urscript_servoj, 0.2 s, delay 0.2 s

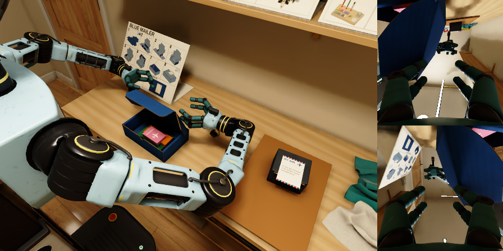R joints 49 44 -61 66 -24 80 -18, 502 -126 183, -13 99 -2, -99 -13 -9, 53, tips 18 -35 131, 19 34 132, -19 35 131, -19 -35 131. L joints 74 49 -104 74 7 69 -35, 493 104 181, -9 -100 -1, 99 -9 8, 51, tips 19 35 131, 19 -32 132, -19 -35 131, -19 35 131. Torso joints 707. Base. Camera 21 -523 743, 54 44 -72, 65 -76 2
servoj([0.8609, 0.7722, -1.0681, 1.1556, -0.4201, 1.3976, -0.3085]) # right
rq_move(135) # right
set_thumb([0.018, -0.035, 0.131]) # right
set_index([0.019, 0.034, 0.132]) # right
set_middle([-0.019, 0.035, 0.131]) # right
set_ring([-0.019, -0.035, 0.131]) # right
servoj([1.2859, 0.8470, -1.8200, 1.2958, 0.1163, 1.2123, -0.6049]) # left
rq_move(139) # left
set_thumb([0.019, 0.035, 0.131]) # left
set_index([0.019, -0.032, 0.132]) # left
set_middle([-0.019, -0.035, 0.131]) # left
set_ring([-0.019, 0.035, 0.131]) # left
set_torso([0.707])
set_base([0.000, 0.000, 0.0000])

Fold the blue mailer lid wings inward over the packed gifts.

servoj([0.7576, 0.8699, -1.0129, 1.3305, -0.4439, 1.3434, -0.5353]) # right
rq_move(139) # right
set_thumb([0.018, -0.036, 0.131]) # right
set_index([0.019, 0.033, 0.131]) # right
servoj([1.2374, 0.9578, -1.7750, 1.4871, 0.0616, 1.1041, -0.8483]) # left
rq_move(143) # left
set_index([0.019, -0.032, 0.131]) # left
set_base([0.000, 0.000, -0.0005])
